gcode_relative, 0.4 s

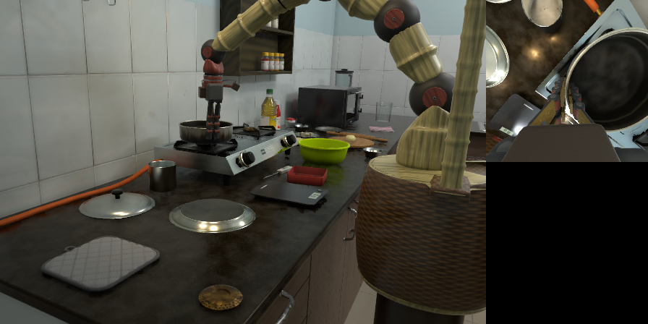R 729 -13 174, 4 -5 -100, 70 -71 6, 3. Base. Camera 7 1172 425, 44 -87 -25, -89 -46 2

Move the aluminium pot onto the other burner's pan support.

G91 G1 X0.1 Y-50.8 Z33.1 A0.0 B0.0 C0.0 S0.0
